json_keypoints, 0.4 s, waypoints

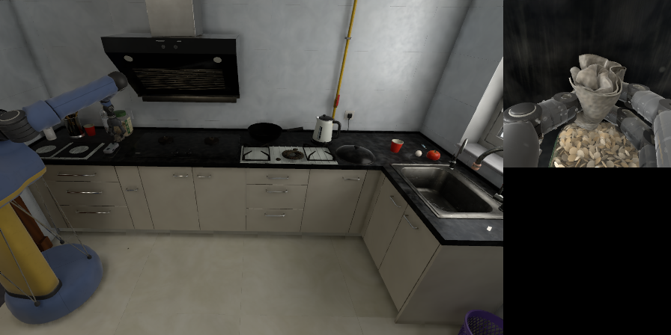R 858 -190 855, 15 1 -99, -9 100 0, 15, tips 0 -9 176, 15 32 177, -15 25 178. Base. Camera -945 -1507 1754, 85 9 -53, 11 -99 1
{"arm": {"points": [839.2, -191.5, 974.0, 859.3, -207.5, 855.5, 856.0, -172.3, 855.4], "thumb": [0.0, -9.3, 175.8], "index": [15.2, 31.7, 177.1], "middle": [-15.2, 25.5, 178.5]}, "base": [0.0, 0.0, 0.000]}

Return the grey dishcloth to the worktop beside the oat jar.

{"arm": {"points": [838.7, -191.1, 972.1, 859.0, -207.3, 853.6, 855.6, -171.8, 853.5], "thumb": [0.0, -15.3, 175.8], "index": [15.2, 33.7, 177.1], "middle": [-15.2, 25.5, 177.5]}, "base": [0.0, 0.2, 0.001]}
